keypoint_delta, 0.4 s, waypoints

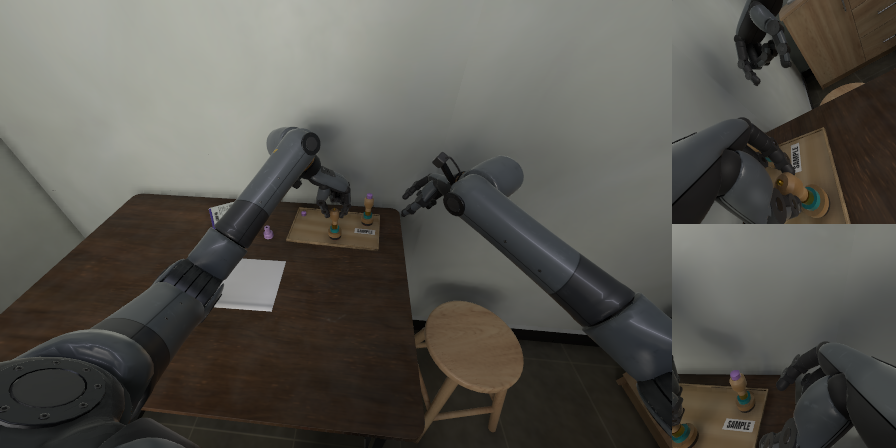R 180 410 542, -61 78 14, 32 8 94, 31, tips 17 13 124, 26 79 125, 6 44 75, -13 40 67. L -4 460 572, 0 100 0, -98 0 -21, 9, tips 16 -28 123, 25 -63 125, 6 -45 63, -14 -43 56. Base. Head 21 41. Camera 553, 0 66 75, 100 0 0

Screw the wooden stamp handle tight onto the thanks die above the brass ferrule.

R500501501498499496501500504t500500500i500500500m500500500r500500499 L499505502513500517491499483t507469488i497529487m500501501r500500500 B500500500 E501500
